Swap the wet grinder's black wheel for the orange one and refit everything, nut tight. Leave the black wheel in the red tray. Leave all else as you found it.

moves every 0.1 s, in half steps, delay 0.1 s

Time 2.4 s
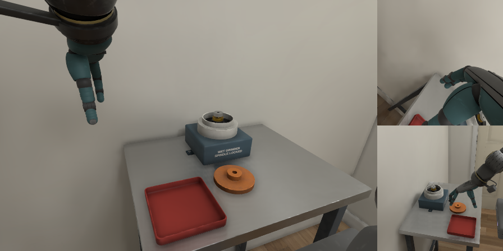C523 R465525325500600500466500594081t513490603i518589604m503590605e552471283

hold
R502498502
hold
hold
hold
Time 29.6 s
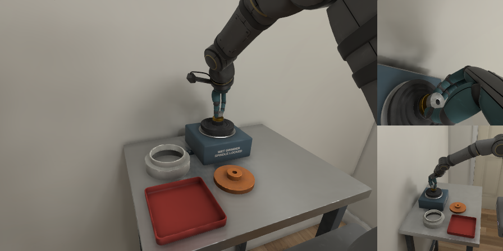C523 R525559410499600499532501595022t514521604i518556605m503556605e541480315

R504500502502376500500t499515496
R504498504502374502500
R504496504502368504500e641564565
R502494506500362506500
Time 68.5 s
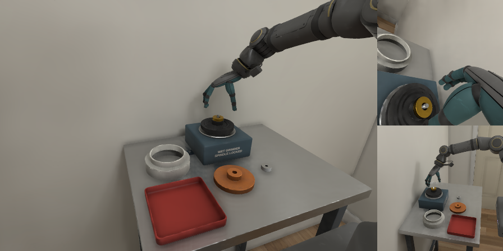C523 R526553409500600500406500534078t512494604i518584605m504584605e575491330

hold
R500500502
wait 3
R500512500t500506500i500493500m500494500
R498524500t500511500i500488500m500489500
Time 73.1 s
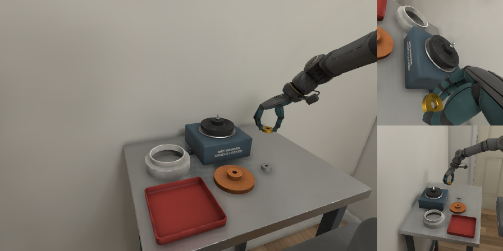C523 R565571403500600500409500542029t512516604i518557606m503558606e593495323

R506590498
R502560500
R500532500
hold
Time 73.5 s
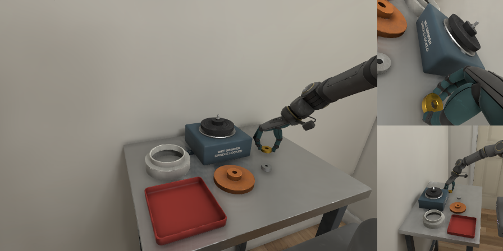C523 R566588403500600500409500542029t512516604i518557606m503558606e597503327

hold
hold
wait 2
Rt501507499i499495499m500497499
Rt501500500i500499500m500499500
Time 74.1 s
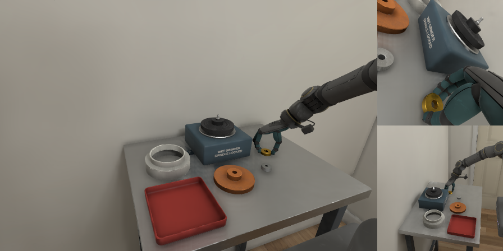C523 R566589403500600500409500542029t512516604i518557606m503558605e597504327

R500496500500498500500t500499500i500501500m500501500
R500490500t500499500i500502500m500502500
R500462502500500500500t500499500i500503500m500503500
R500430502t500498500i500503500m500503500
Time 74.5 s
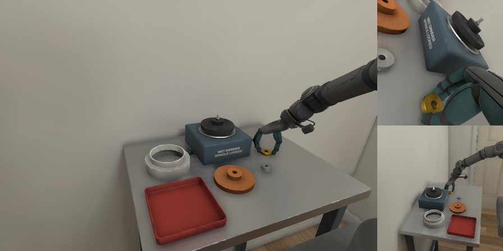C523 R566589403500600500409500541033t513514604i518559606m503559606e597504327

R500398500t500493500i500511500m500510500
R498378500t500488500i500515500m500514500
R486370502t500484500i500518499m500517499
R470372504498496500500t500484499i500516499m500517499
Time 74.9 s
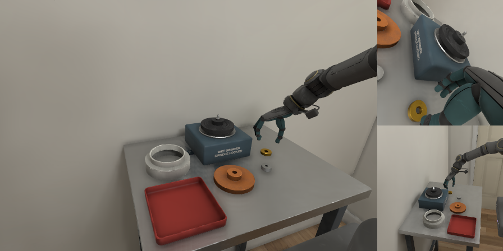C523 R567578403500600500409500542043t513510605i518566606m503565606e595497324

R442386508498490500500t500491500
R416400513500484500500m500506500
R392424517500480500500i499501500
R376444519500478500500
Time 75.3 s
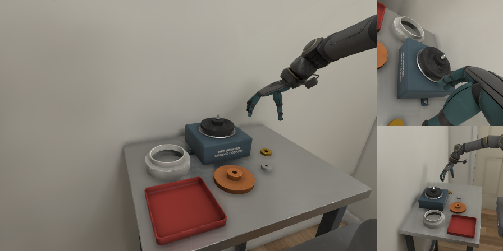C523 R559556404500600500407500538079t513493604i518584605m503584605e589490322

R366468521500476500500
R364486521500476500500
R384500517500478500500
R408514513500484500500
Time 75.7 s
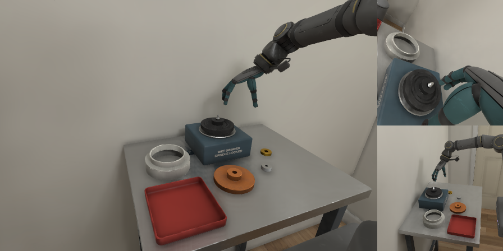C523 R539549408500600500403500525079t513494604i517584605m503585605e580492328

R440532510500488500500
R464544506
R482540504
hold
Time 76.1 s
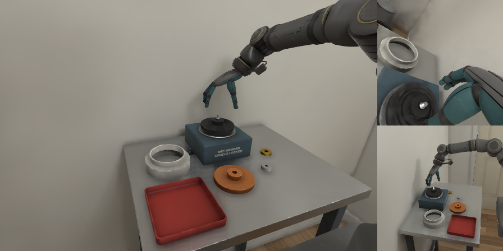C523 R527553410501600499402501518079t513494604i517584605m503585605e574496334

hold
hold
hold
hold
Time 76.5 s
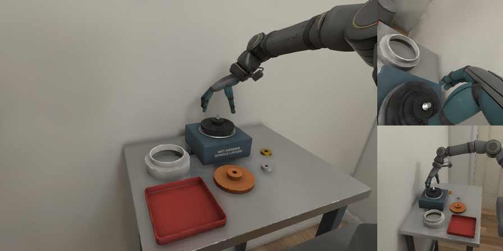C523 R526556410500600500402500517079t513494604i517584605m503585605e574497335

R498512500t500505500i500494500m500494500
R498526500t500511500i500489500m500489500
R498538500t500511500i500489500m500488500
R498542500t500510500i500489500m500488500
R500536500t500510500i500488500m500488500
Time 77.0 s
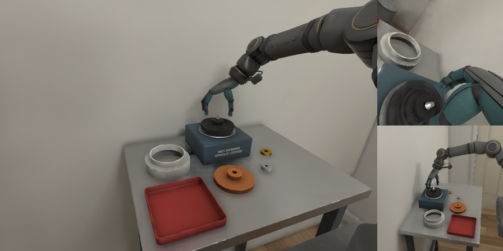C523 R525559410500600500401500517063t513501605i517576605m503577605e574498335

R500528500t500511500i500489500m500488500
R500518500t500510500i500488500m500488500
Rt500510500i500488500m500488500
Rt500501499i500498499m500500499
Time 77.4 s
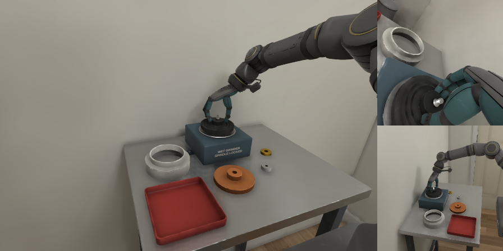C523 R525565410500600500402500517036t513513605i517562606m503561605e575500336

Rt501510498i500494498m500499499
Rt501519496i500490497m501497498
Rt501520496i500488497m501495498
Rt501521495i499485496m501492498
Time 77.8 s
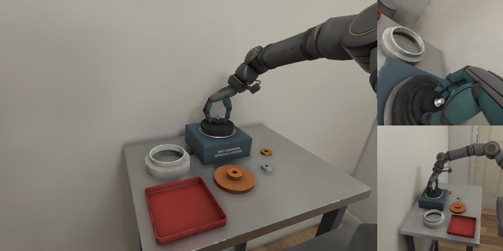C523 R525565410500600500402500517034t513514604i518561605m503561605e575500336

hold
R500496500m500492498
R500486500
R500466500
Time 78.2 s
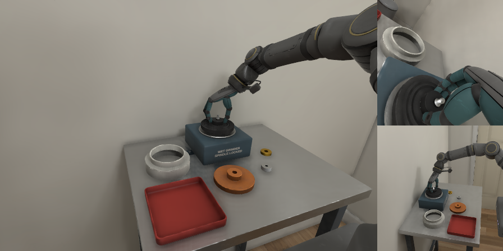C523 R525565410500600500402500517033t513515604i517560605m504560605e575500336

R500440500
R500426500
R500422500
R500438500
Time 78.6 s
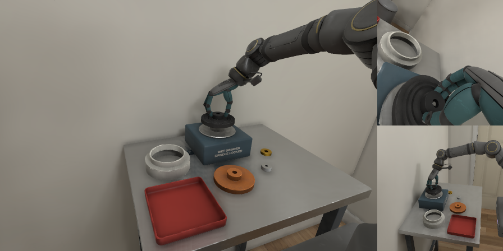C523 R525558410500600500402500517033t513515604i517560605m503560605e574498335

hold
hold
R500492500
hold
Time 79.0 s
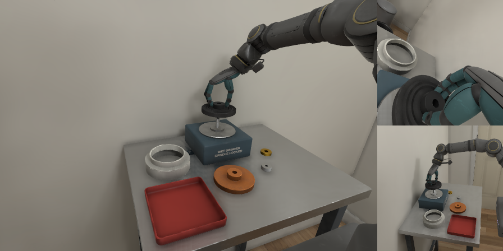C523 R525551410500600500402500517033t513515604i517560605m503560605e573496334

hold
hold
hold
R490494470500492500500
R478490440500484500500
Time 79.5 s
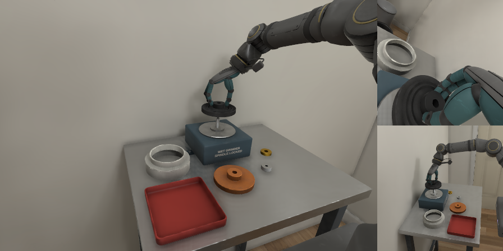C523 R525551410500600500402500517033t513515604i517560605m503560605e573496334

R467494408500476500500
R459502388500472500500
R455518380500470500500e520456452
R455530378500470500500e516464458
